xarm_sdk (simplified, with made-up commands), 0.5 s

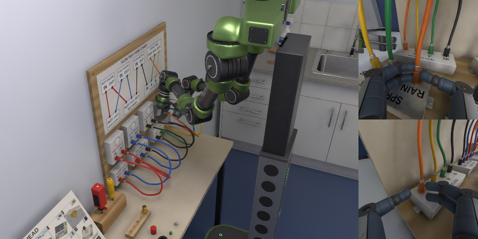R 525 -289 944, 20 65 -73, -7 75 65, 24, tips 0 -21 130, 12 20 130, -12 20 130. L 540 -154 1053, 17 -34 -93, 8 94 -33, 6, tips 0 10 125, 12 -13 131, -12 -14 132. Base. Camera -260 1354 2106, 36 -76 -54, -91 -42 -1
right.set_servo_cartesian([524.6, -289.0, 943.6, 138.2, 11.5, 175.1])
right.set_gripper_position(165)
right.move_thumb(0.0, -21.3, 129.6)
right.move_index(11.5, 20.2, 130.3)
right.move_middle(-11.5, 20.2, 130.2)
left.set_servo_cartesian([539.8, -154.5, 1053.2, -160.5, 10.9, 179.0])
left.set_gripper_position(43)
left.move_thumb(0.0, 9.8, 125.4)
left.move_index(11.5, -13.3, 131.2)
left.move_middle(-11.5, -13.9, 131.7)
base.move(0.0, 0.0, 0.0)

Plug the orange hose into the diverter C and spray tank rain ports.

right.set_servo_cartesian([524.0, -289.6, 943.8, 138.2, 11.5, 175.2])
right.set_gripper_position(302)
right.move_thumb(0.0, -31.5, 129.6)
right.move_index(11.5, 30.2, 130.3)
right.move_middle(-11.5, 30.2, 130.2)
left.set_servo_cartesian([539.5, -154.1, 1054.7, -160.5, 10.8, 179.0])
left.set_gripper_position(313)
left.move_thumb(0.0, 33.6, 129.6)
left.move_index(11.5, -31.3, 130.4)
left.move_middle(-11.5, -31.5, 130.1)
base.move(-0.5, 0.0, 0.0)
